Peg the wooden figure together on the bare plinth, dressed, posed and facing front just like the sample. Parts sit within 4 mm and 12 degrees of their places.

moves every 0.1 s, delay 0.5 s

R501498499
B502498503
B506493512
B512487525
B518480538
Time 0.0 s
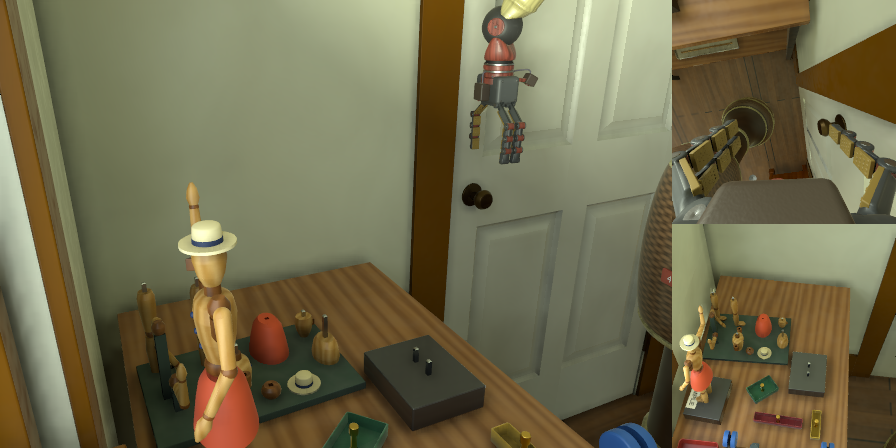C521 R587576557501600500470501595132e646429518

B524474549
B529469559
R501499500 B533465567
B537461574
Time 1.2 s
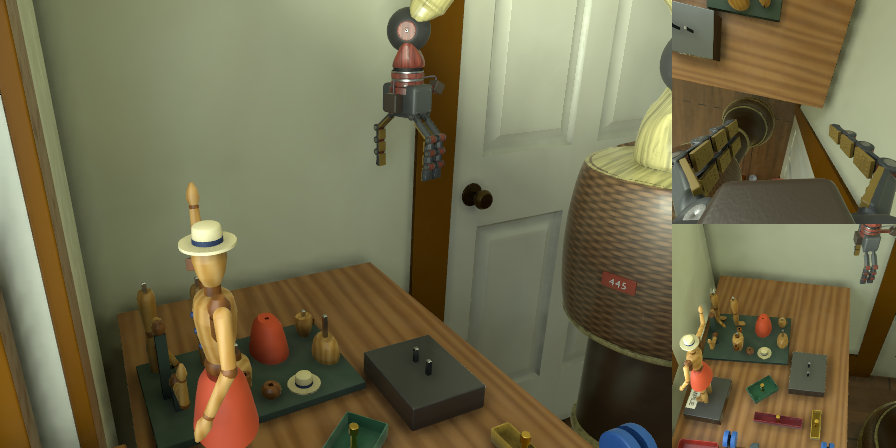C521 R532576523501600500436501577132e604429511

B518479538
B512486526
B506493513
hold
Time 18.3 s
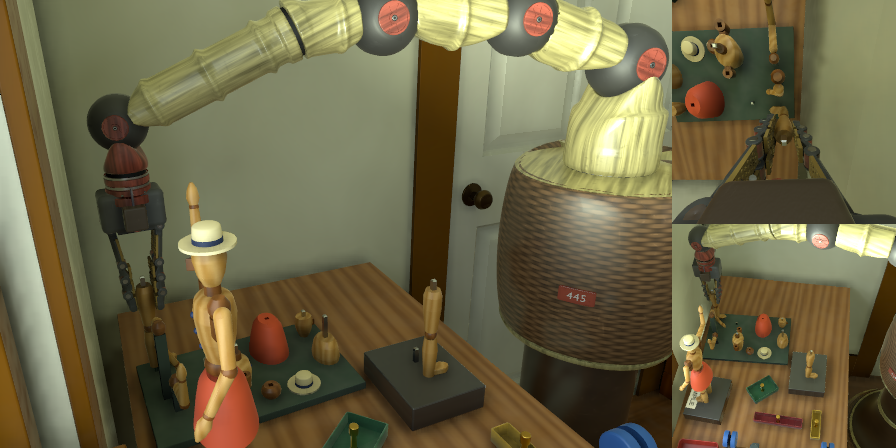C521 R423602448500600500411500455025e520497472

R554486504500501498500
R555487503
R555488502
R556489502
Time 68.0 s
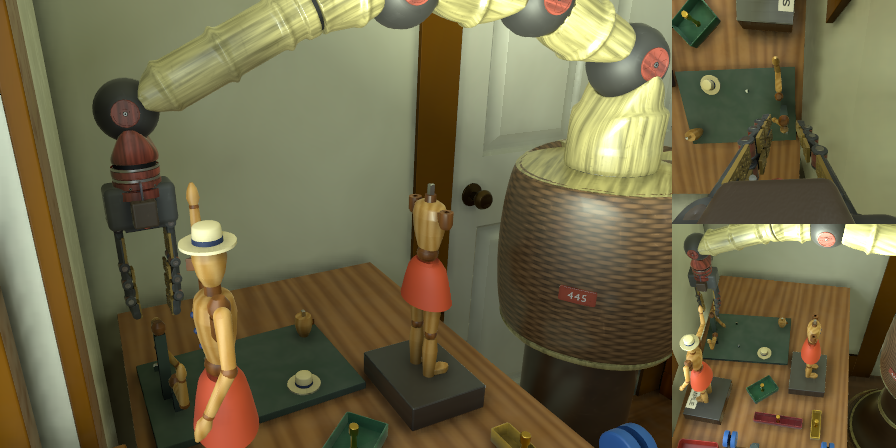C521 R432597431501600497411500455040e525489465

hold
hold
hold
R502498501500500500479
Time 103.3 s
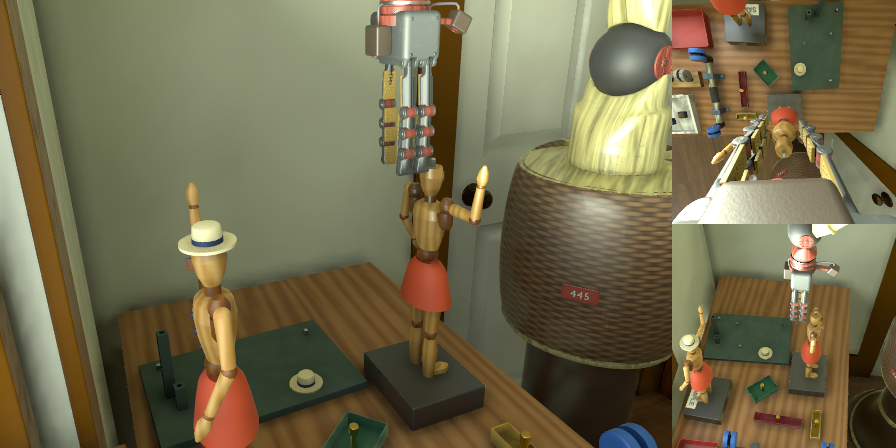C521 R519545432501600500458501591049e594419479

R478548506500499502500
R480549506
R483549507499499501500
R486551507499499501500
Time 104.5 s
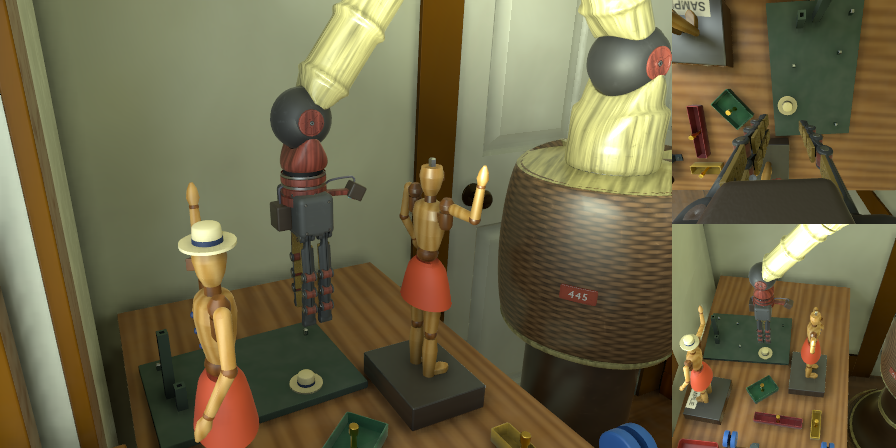C521 R488604436501600500455501589049e551455465

R502505501
hold
hold
hold
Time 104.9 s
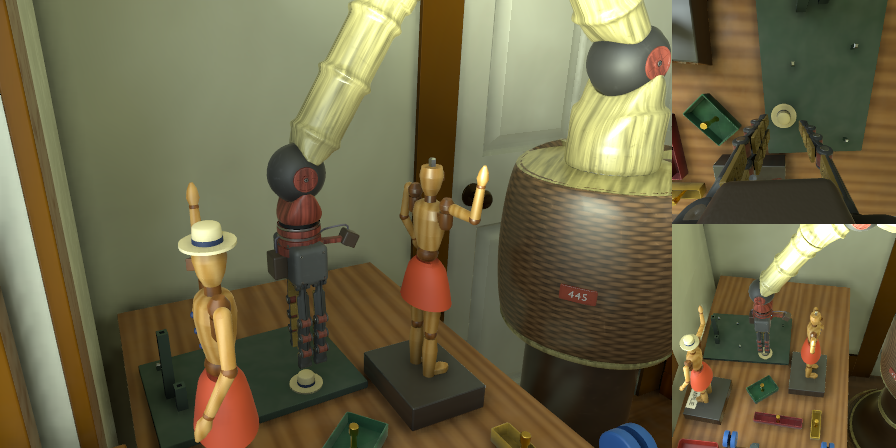C521 R487622438501600500454500589049e544467463

hold
hold
R501497499
hold
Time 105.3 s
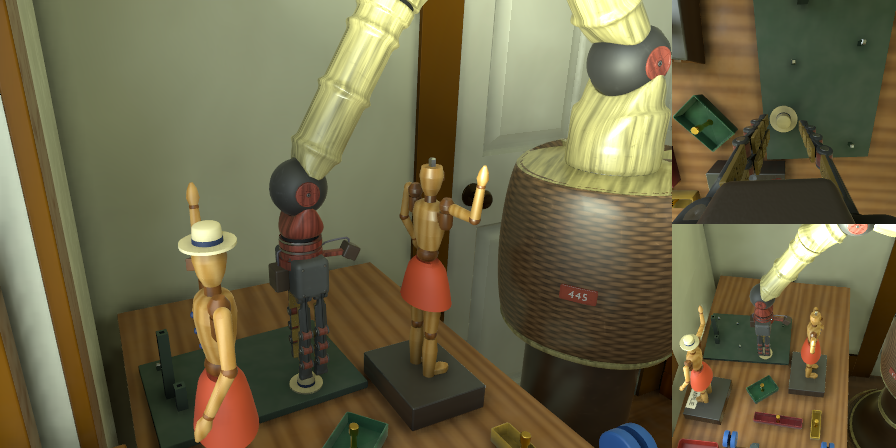C521 R487625438500600500454500589049e543470462

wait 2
R502507501
R502515500500499500491
R503518500
R501513500
R502506501
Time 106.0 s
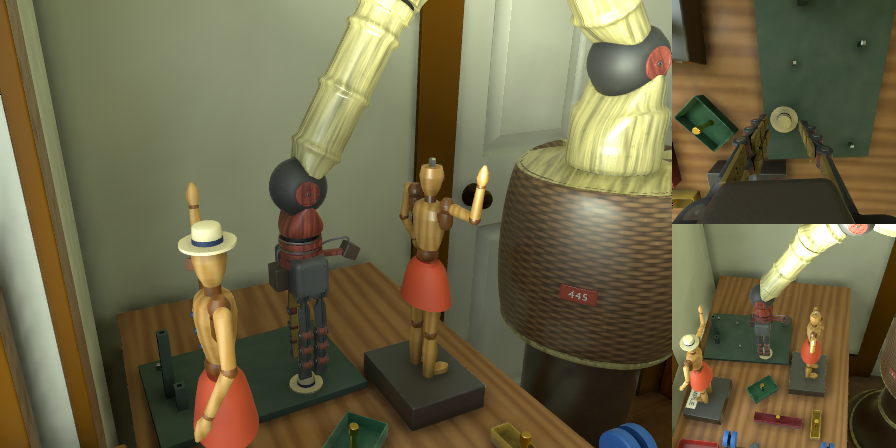C521 R487625437500600500454500589049e543470462

hold
hold
R501498500500500501478
hold
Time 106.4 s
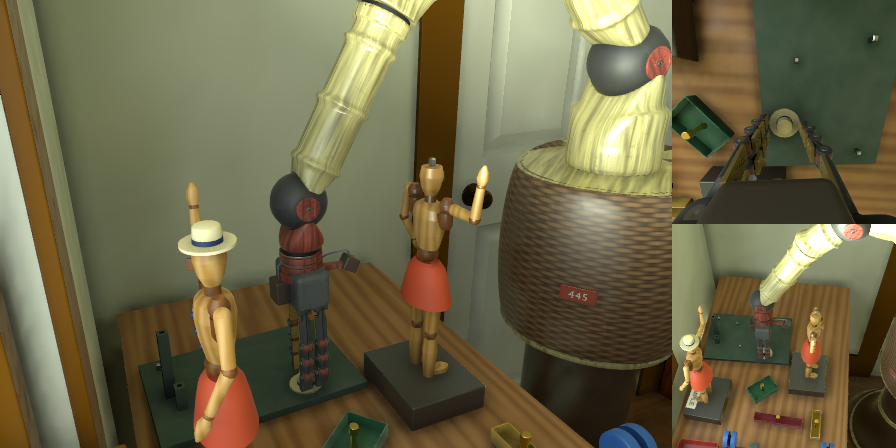C521 R487631437501600500454500589046e541474461

hold
hold
hold
hold
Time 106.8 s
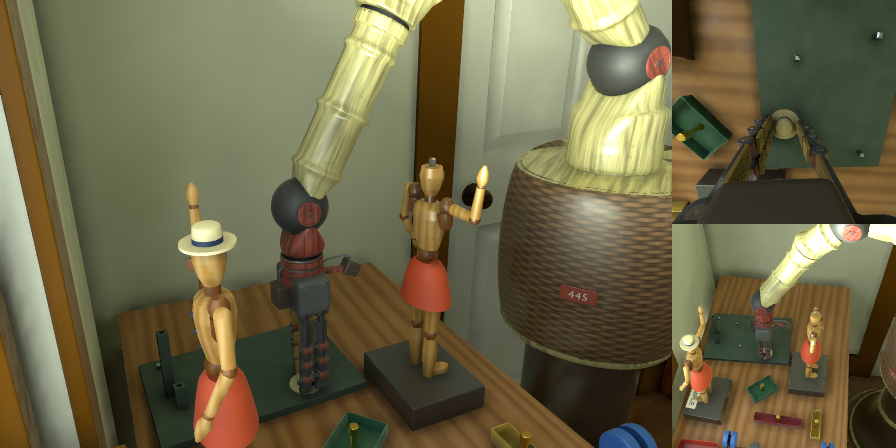C521 R487632437500600500454500589039e541475461

R502496501
R502487501
R501475500
R502460500500501500500
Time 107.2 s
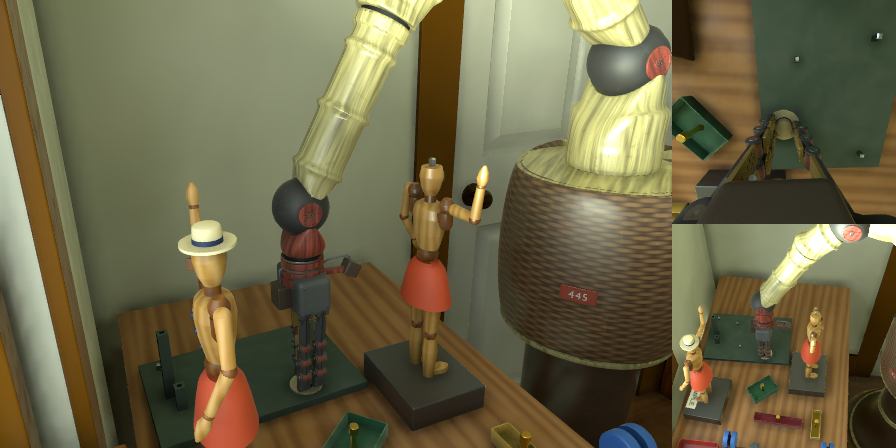C521 R487632437500600500454500589026e541475461

R503450500
R504444501
R505444501
R506444500500501499500
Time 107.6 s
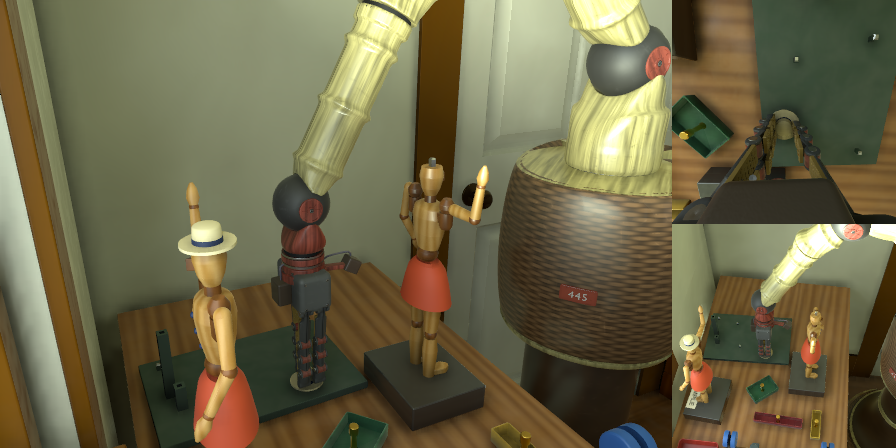C521 R487630437500600500454500589026e541474461

R508444500
R510444500
R512445501501501499500
R514445501
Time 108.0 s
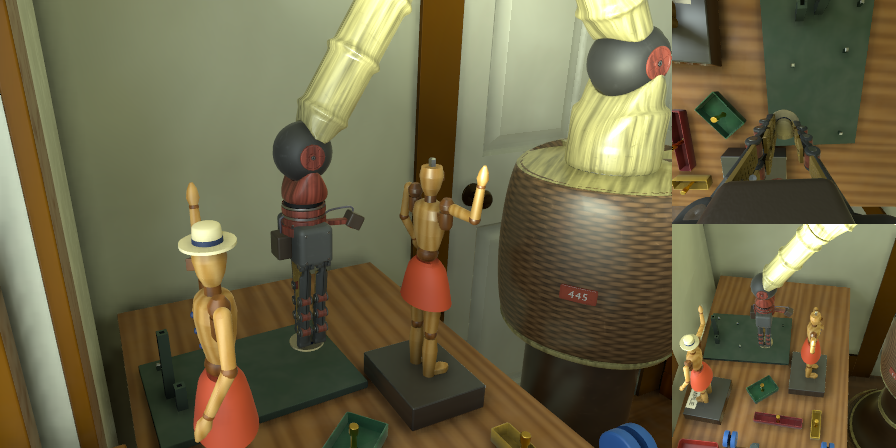C521 R488610437499600500455500589026e548460464

R516445501
R519446501500501499500
R522447501
R525449501
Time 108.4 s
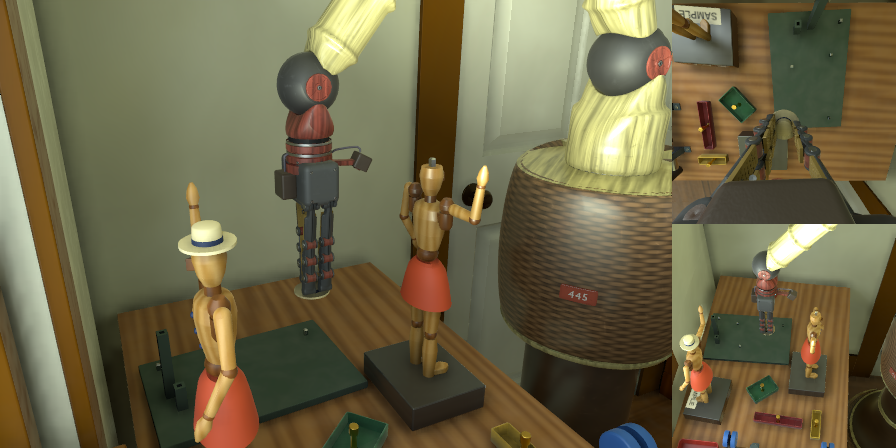C521 R491587437499600500455500589026e558445468

R528451501500501499500
R532453501
R536455502
R540460502501501499500
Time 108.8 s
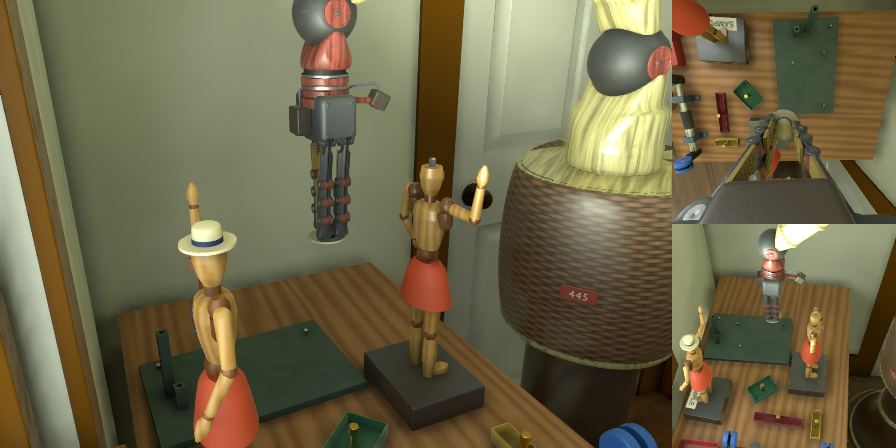C521 R497565437500600500457500590026e571433473

R543465502
R543474501
R540483501500501499500
R532494501
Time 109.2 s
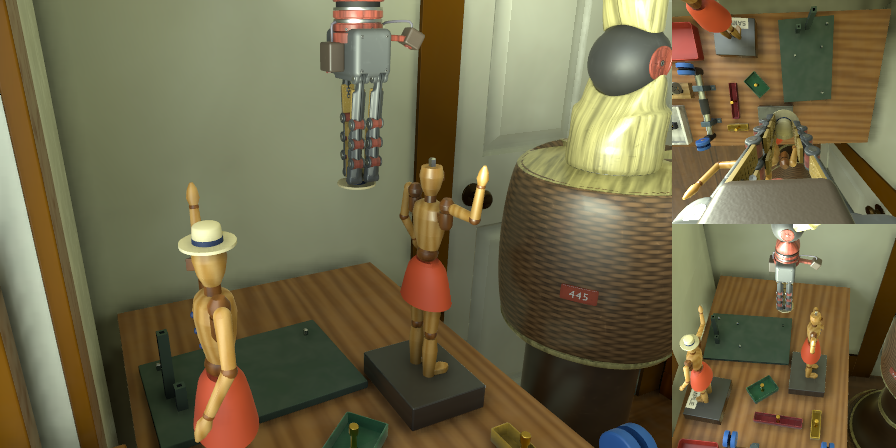C521 R509546437499600499458500591026e587422478

R523501502
R512503501
R504501501
hold
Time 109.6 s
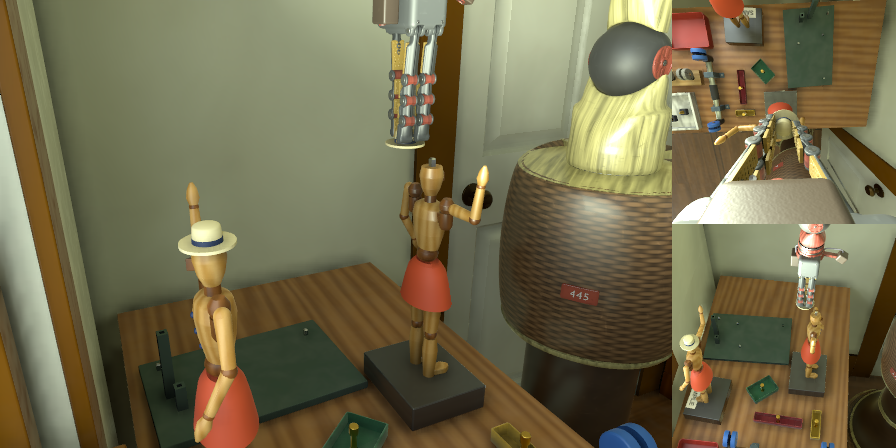C521 R528533437499600500459500591026e607415486

R501499502
hold
hold
hold
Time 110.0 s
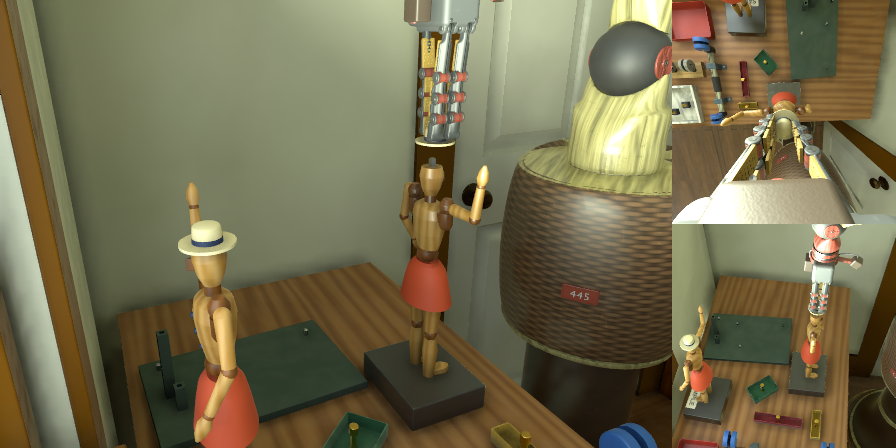C521 R534534437500600500459500591026e610414488

hold
R500499501
R500499501
R500499501
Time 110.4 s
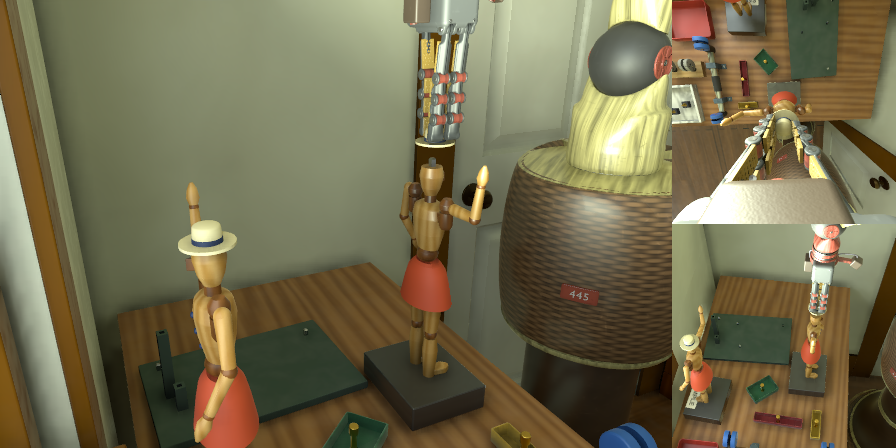C521 R534534438500600500459500591026e611414488

hold
hold
R500504501
R500509501499500501500
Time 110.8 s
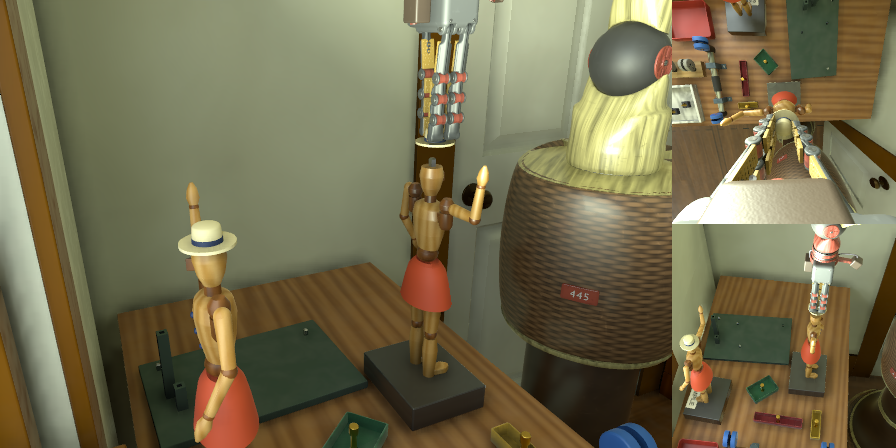C521 R534534438500600500459500591026e610414488

R500511501
R500508501
R501507501
R501507501
R501504501
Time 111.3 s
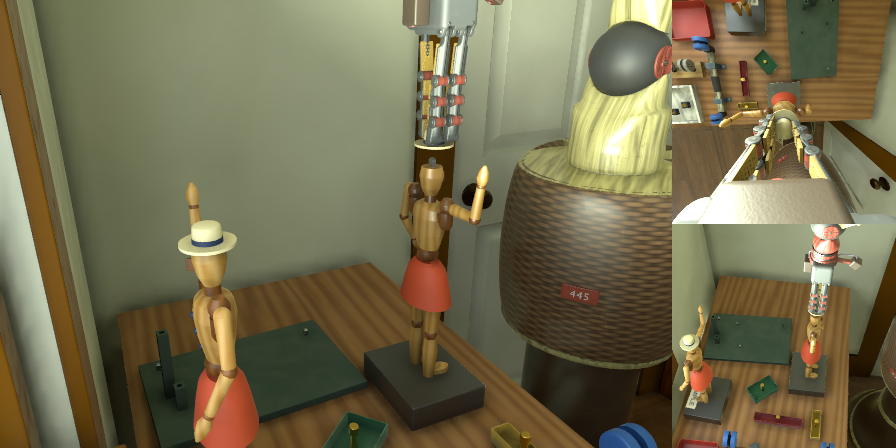C521 R533535438500600500459500591026e610414487

hold
hold
R501498501
R501493502
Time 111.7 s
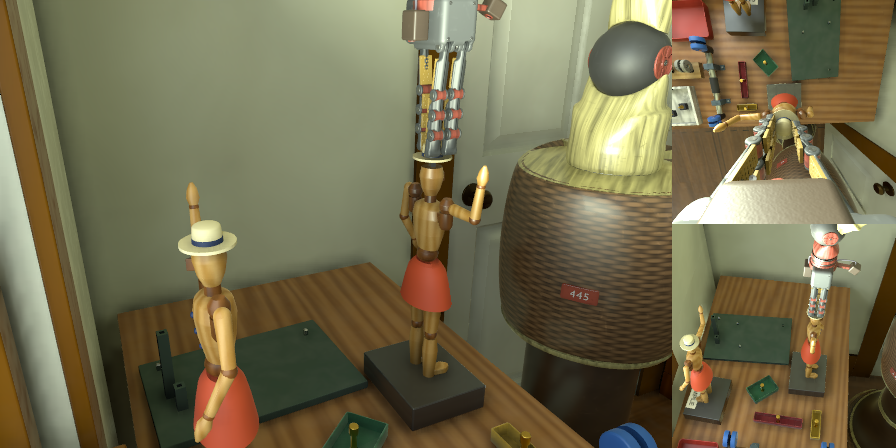C521 R533539437500600499459500591026e609415487

R501493502
hold
hold
R501498501
hold
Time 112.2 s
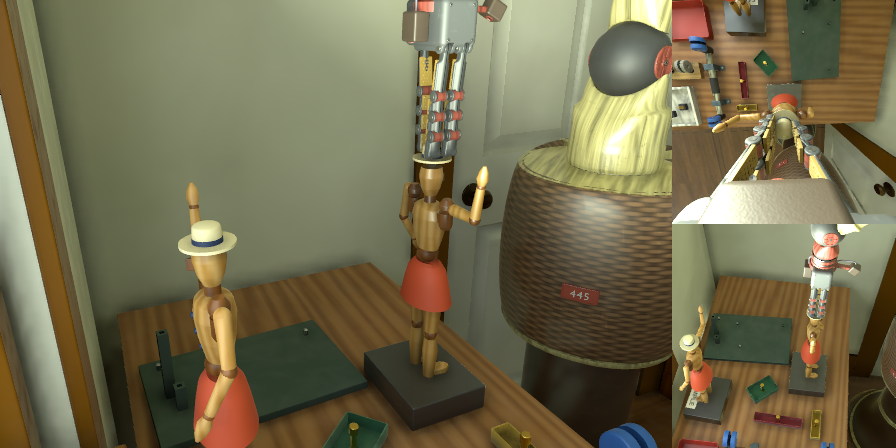C521 R533539437499600499459500591026e608415486

R501499500
R501500501500499500500
R501500501500494500500
R501499501500488500500
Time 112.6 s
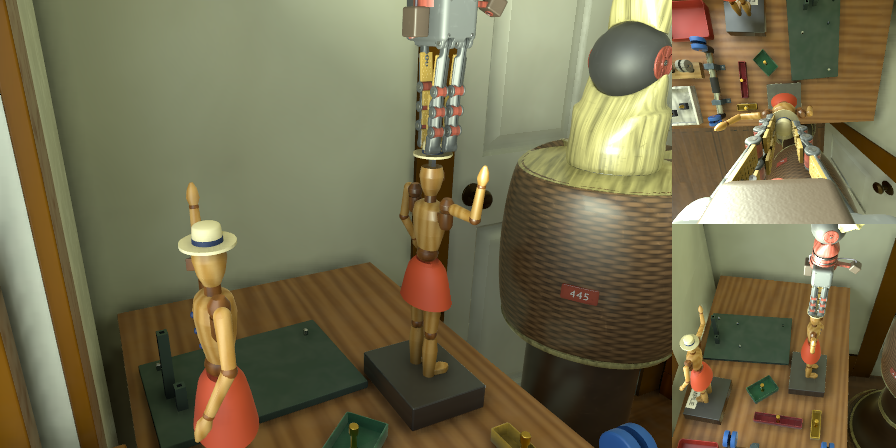C521 R533538438500600500459500591026e609415487

R501499501500485500500
R501499501500486500500
R500499501500491500500
R500500501
R501503501
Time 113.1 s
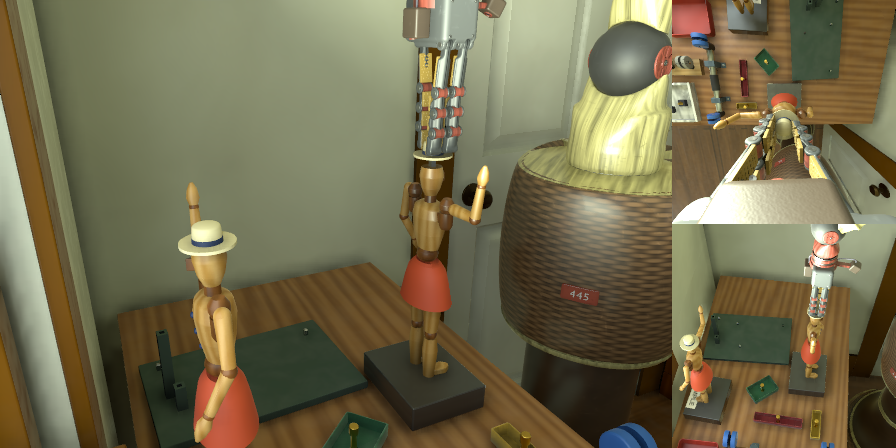C521 R533538438500600500454500589026e609415487

R501505501
R501503501
hold
R501503502500500500500
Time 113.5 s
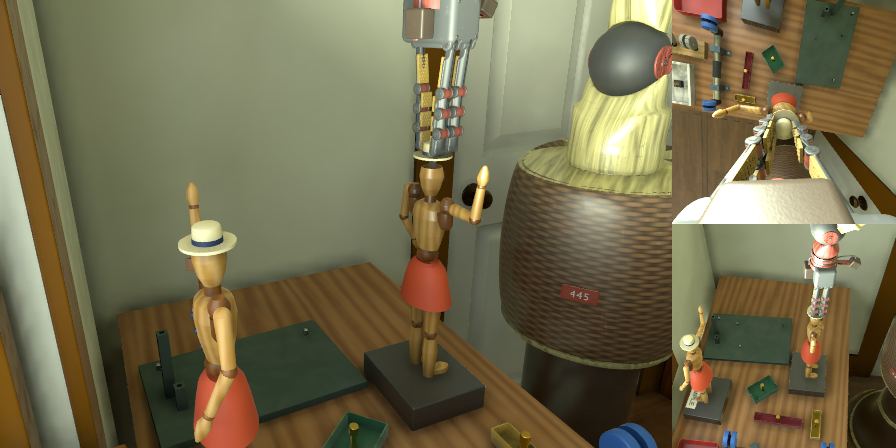C521 R533539438500600500440500580026e609415487

hold
hold
R502499501
R502496501500501500500
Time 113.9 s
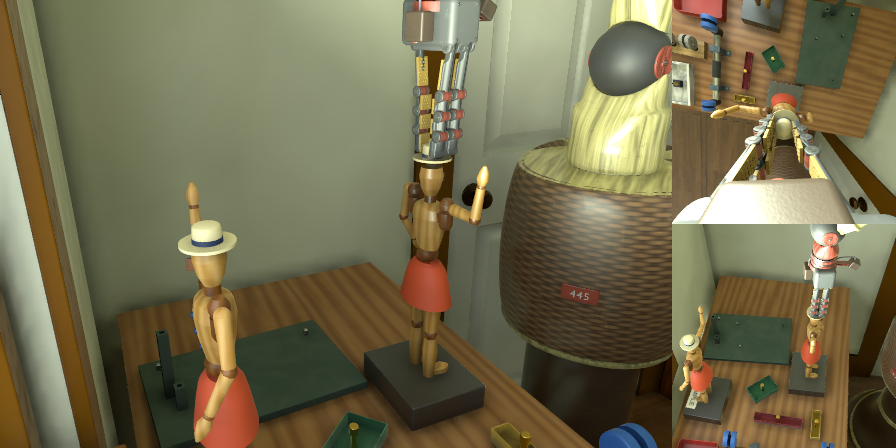C521 R533539437500600499440500580026e608415486

R501495501500506500500
R501496502500512500500
R501498502500515500500
R501498501500515500500
R501499501500509500500
R501500501
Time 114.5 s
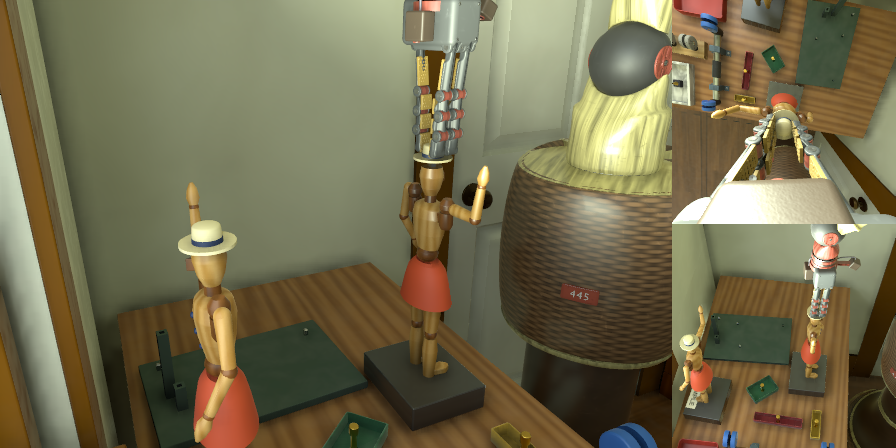C521 R533539437499600499440500580026e609415487

R501503501
R500505501
hold
hold
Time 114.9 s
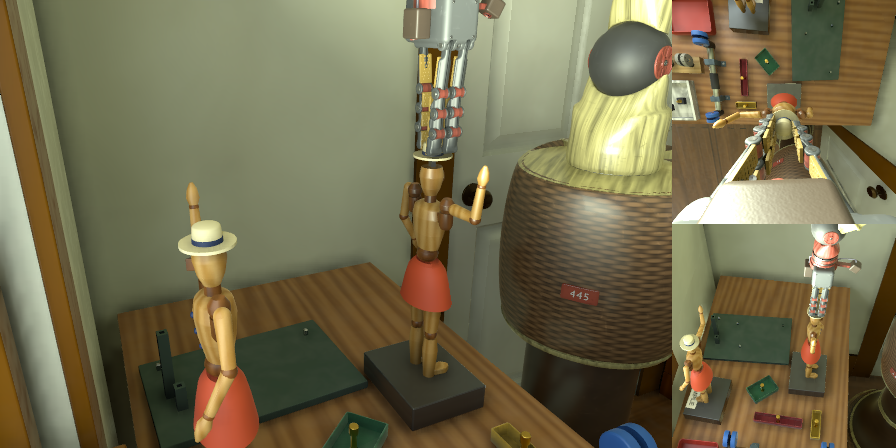C521 R533538438499600500458500591026e609415487

hold
R502499501
R502495501500502500500
R501495501500507500500
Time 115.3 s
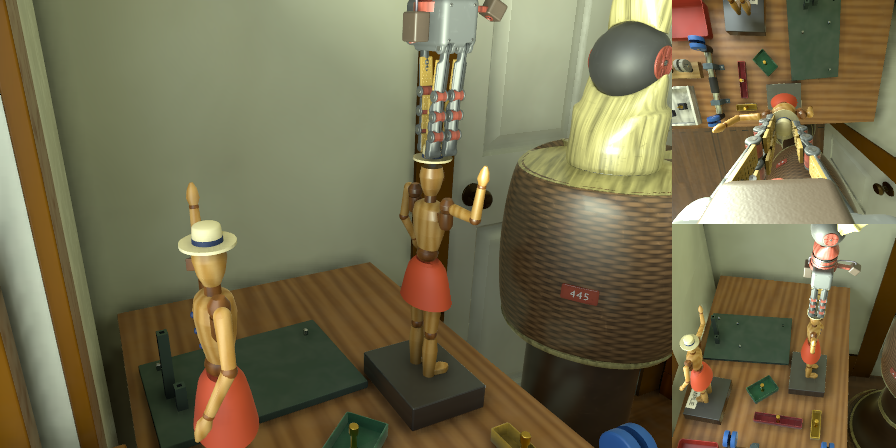C521 R533540438499600500459500591026e608415487

R501496502500512500500
R501498502500515500500
R500498501500514500500
R500499501500509500500
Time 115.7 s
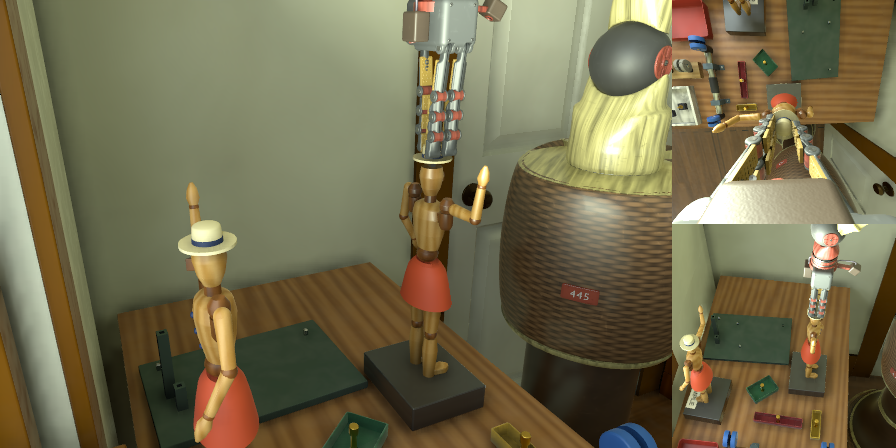C521 R533539437499600500459500591026e608415486

R501500501
R501503501
R501505501
hold
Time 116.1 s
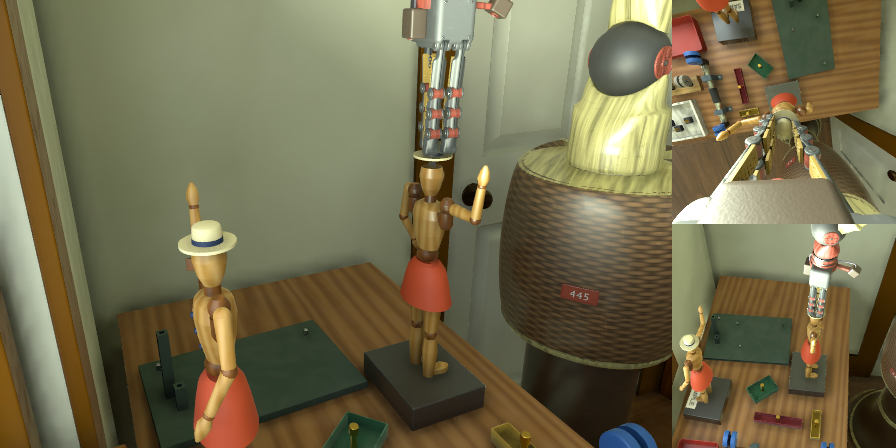C521 R533539438499600500476500597026e609415487

hold
hold
hold
R501503501
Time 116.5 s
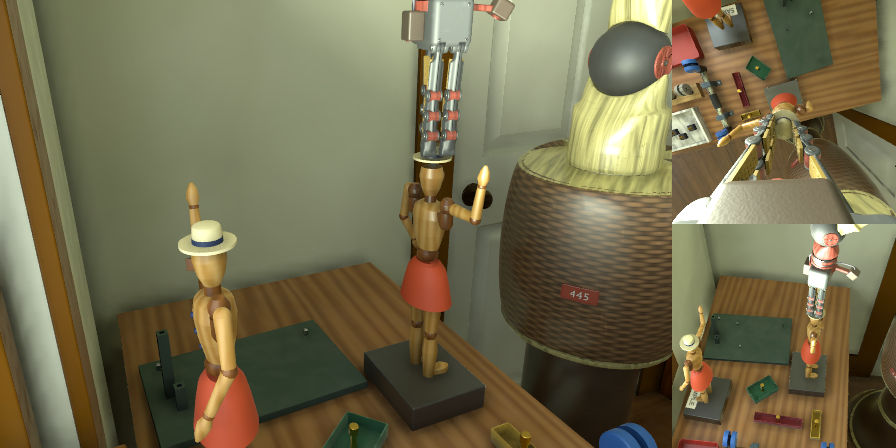C521 R533540438499600500481500598026e609415487

R501507501
R501506501
hold
R501501501
hold
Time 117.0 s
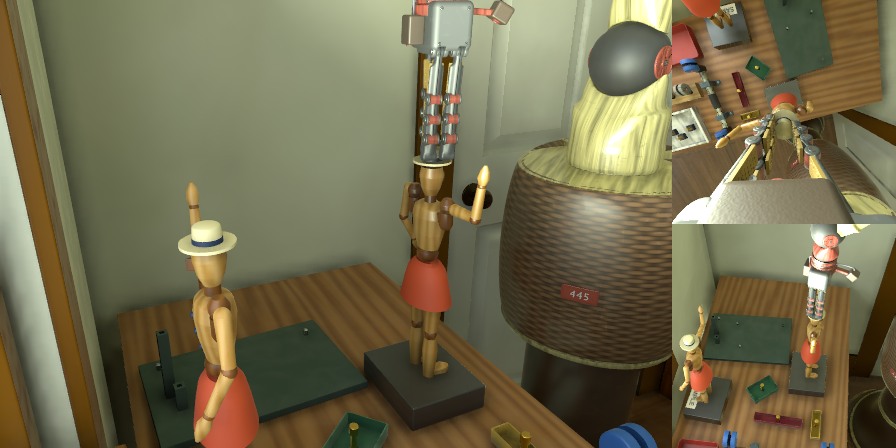C521 R533541438499600500481500598026e608415486

R501501501500500500514
hold
hold
hold
hold
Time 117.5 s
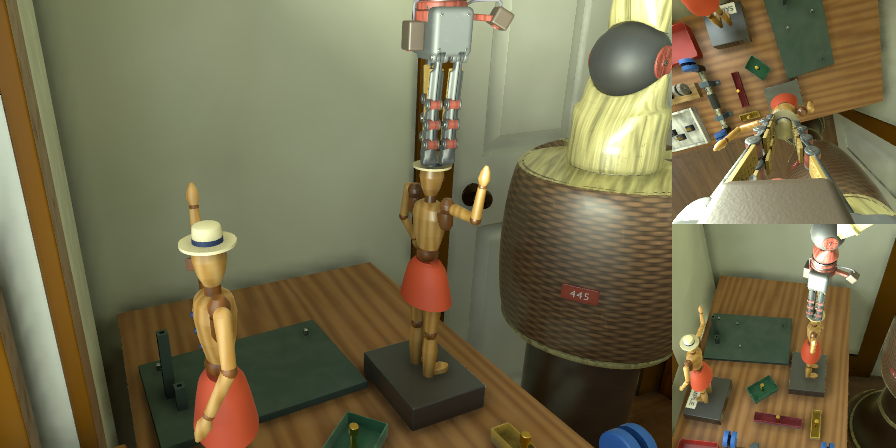C521 R533542438499600500481500598026e607415486

hold
R500496501
R501485501
R503474503
R513466510
